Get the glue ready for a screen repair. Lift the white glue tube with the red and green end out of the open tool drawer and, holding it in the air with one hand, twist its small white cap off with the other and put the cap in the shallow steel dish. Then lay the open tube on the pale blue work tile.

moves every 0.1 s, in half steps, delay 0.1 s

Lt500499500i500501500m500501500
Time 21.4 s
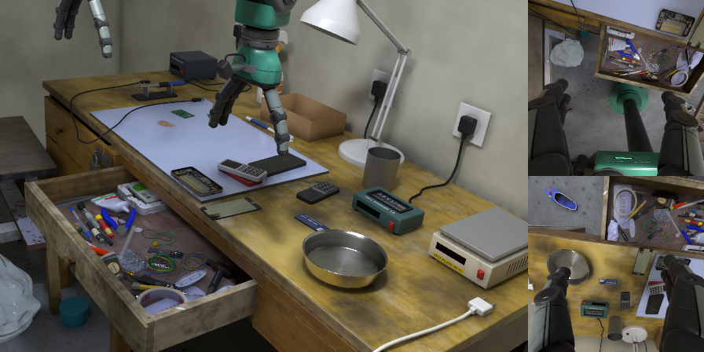C525 R505589489500600500426500567126t500425646i512574647m488574647e476485445 L421574550500600500575500433126t500575645i512426647m488426647e387471507

R499500510503512503500t500506500i500494500m500494500 L501510501501510499500t500494500i500506500m500506500
R497502523507528507500t500512500i500489500m500489500 L500524503504524496500t500488500i500512500m500512500
R496504535509548511500t500511500i500489500m500489500 L500534506506534494500t500488500i500512500m500512500
R495506542509566517500t500509499i500490499m500490499 L499538507507536496500t500490500i500511500m500511500
R490506547507582521500t500507500i500489500m500489500 L500538506508536494500t500493500i500511500m500511500
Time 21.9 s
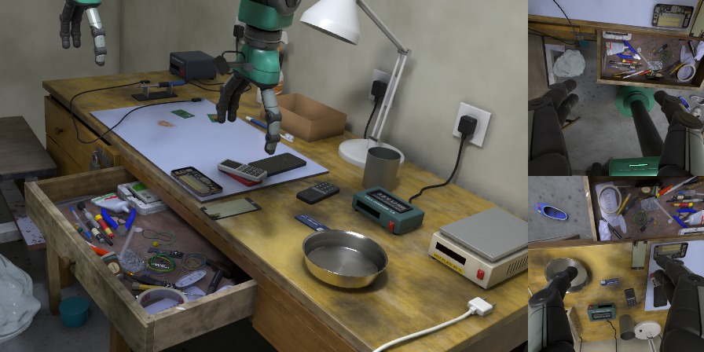C525 R504590496493600506451491587106t500438646i512561647m488561647e479487447 L421580551503600503559501419104t500561646i512440647m488440647e386473509

R489506548506590525500t500506500i500489500m500489500 L500536506508538494500t500495500i500511500m500511500
R492504551503594528500t500506500i500488500m500488500 L499534504508538494500t500495500i500511500m500511500
R493506552500594531500t500506500i500489500m500489500 L499536504506536494500t500494500i500511500m500511500
R490508552497594534500t500507500i500489500m500489500 L500536506506536494500t500493500i500511500m500511500
R490508552496594535500t500508500i500488500m500488500 L500536508508536494500t500492500i500511500m500511500
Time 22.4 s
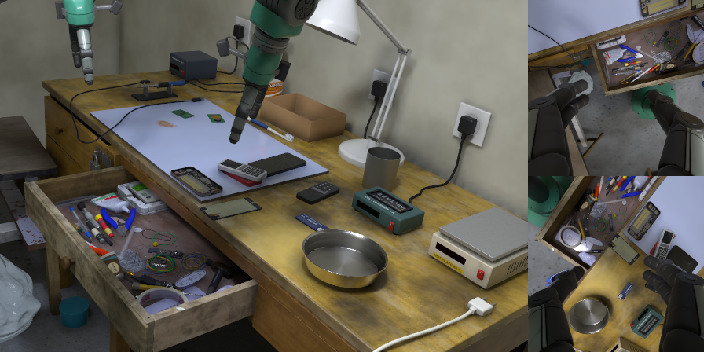C525 R501591510478596519535489593079t500447646i512544647m488544647e485494451 L421590552510599507528504404079t500552646i512457647m488457647e382477513

R493504552492592537500t500509500i500488500m500488500 L499536507508536494500t500491500i500505500m500505500
R492506551489590540500t500509500i500488500m500488500 L500536506507536493500t500491500i500505500m500505500
R489508551486588545500t500509500i500488500m500488500 L500538506506536494500t500491500
R490508550485586547500t500509500i500488500m500488500 L500538508508538494500t500502500i500501500m500501500
R493506552481586548500t500512500i500488500m500488500 L500540508508538494500t500492499i500509499m500509499
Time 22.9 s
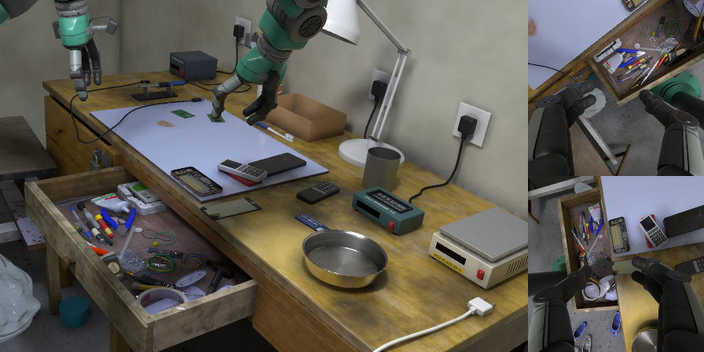C525 R499593524464588533590523537048t500461646i512526647m488526647e489503456 L421600554518598509496510401060t500541646i512464647m488464647e378484520

R490508552478584551500t500512500i500494500m500494500 L501540507507536493500t500497500i500501500m500501500
R490510552476582552500t500512500i500495500m500495500 L503544506506536494500t500495500
R490504552475578554500t500513500 L503546506508536494500
R489506551472576560500t500510497i500491497m500491497 L504550507508536494500i500498500m500498500
R492510551471574561500t500502500i500499500m500499500 L504556507506536494500
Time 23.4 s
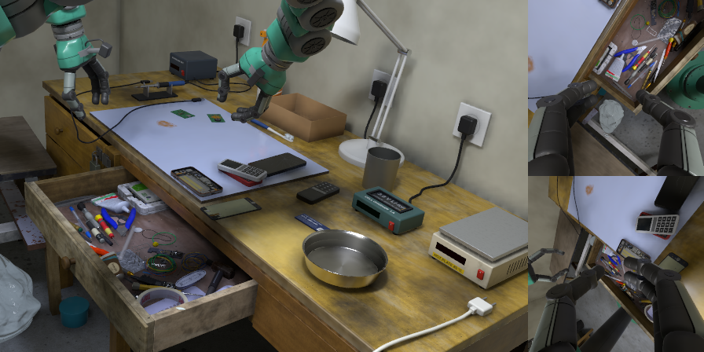C525 R496594538452576544568564464021t500479645i512517646m488517646e492515463 L422612556526596508464517408055t500537646i512465647m488465647e373493529

R495506551468572561500t500505499i500498499m500498499 L509564508506536494500
R490508547464568562500t500501501i500503501m500503501 L511570508508536494500
R492506542459566564500 L517580508508536494500
R495504540458564562500 L521594507506532494500
R495508534461556557500 L525596505504522496500
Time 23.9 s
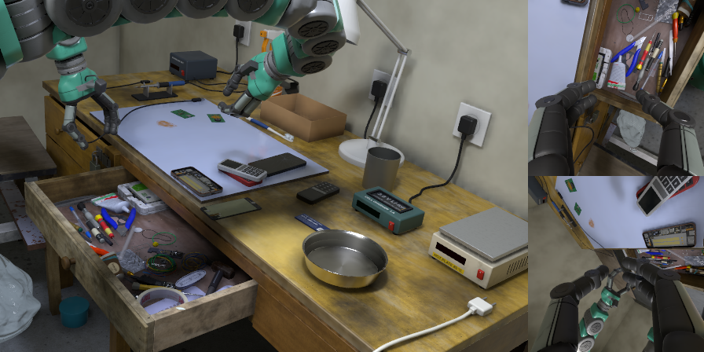C525 R494595551443563553492560421019t500481645i512517646m488517646e495528469 L426632558532595503438524426055t500537646i512465647m488465647e372513541

R493506530471542547500i500501500m500501500 L527588504503514497500
R496502521482526533500 L525574505
R499500510492512514500 L523564506
L520556500
L517546500
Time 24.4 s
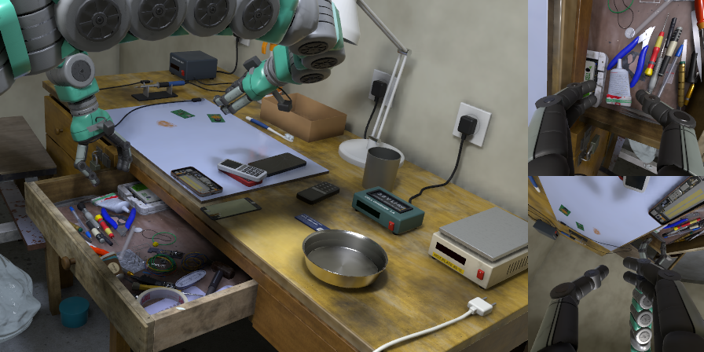C525 R493596555441558556462542417020t500481645i512518646m488518646e496533471 L432651559534594502433525430055t500537646i512465647m488465647e380531546

L510532501
L506514503
hold
hold
hold
L500500500
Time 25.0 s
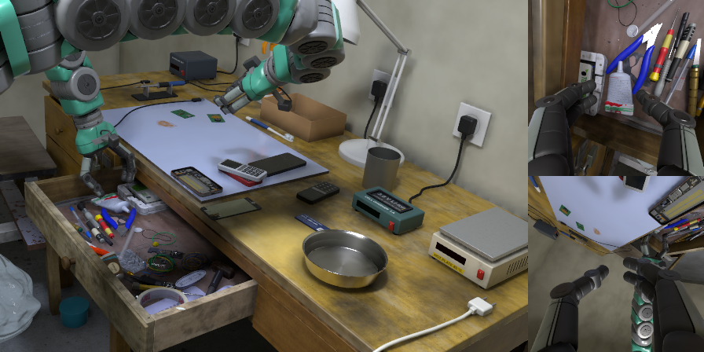C525 R493596555441558556462542417020t500481645i512518646m488518646e496533471 L434655559534594502433526430055t500537646i512465647m488465647e382535546

hold
L506508500
L511522500503500500500
L516530498
L511530497
L507526499
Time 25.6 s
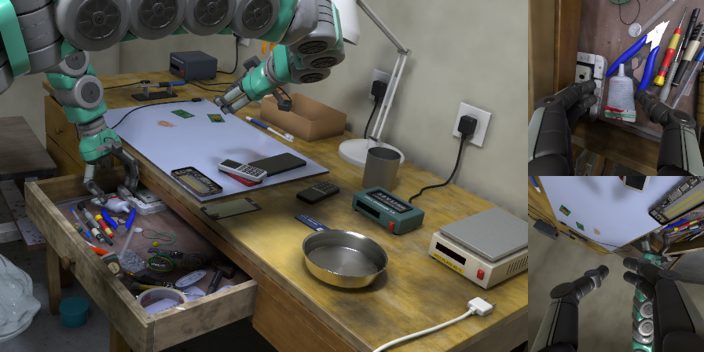C525 R493596555441558556462542417020t500481645i512518646m488518646e496533471 L436661559534594503433526430055t500537646i512465647m488465647e385539545

L503524497
L501516499
hold
hold
hold
L504504493
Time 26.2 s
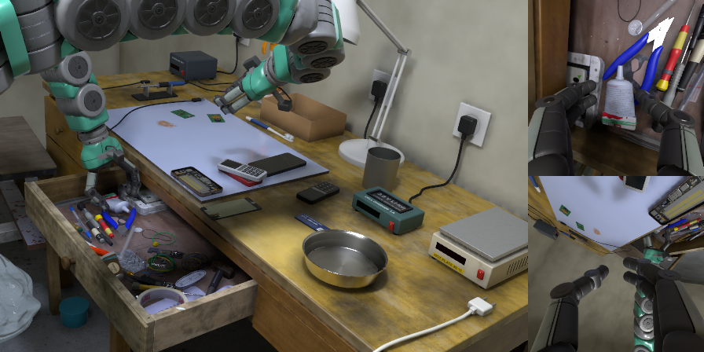C525 R493596555441558556462542417020t500481645i512518646m488518646e496533471 L437664559533594503433526430055t500536646i512465647m488465647e386542544

L511504486t500500499
L515504482
L514502480t500502500
L513502479
L513502479
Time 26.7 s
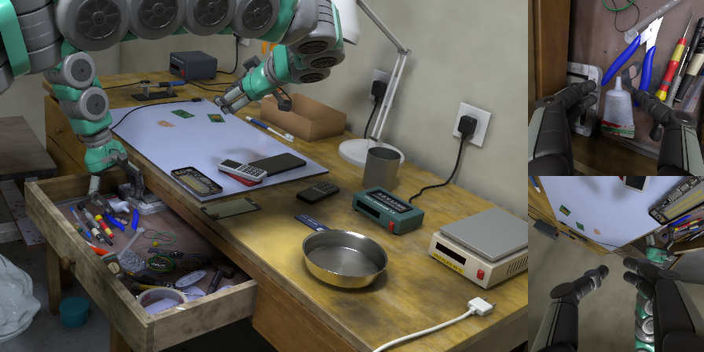C525 R493596555441558556462542417020t500481645i512518646m488518646e496533471 L440664554533594504433526430054t500536645i512465647m488465647e390541543

L513502482
L511500483
L503492494500500500500t500502501
L493484507500502503500t500502501
L483488517501504507500
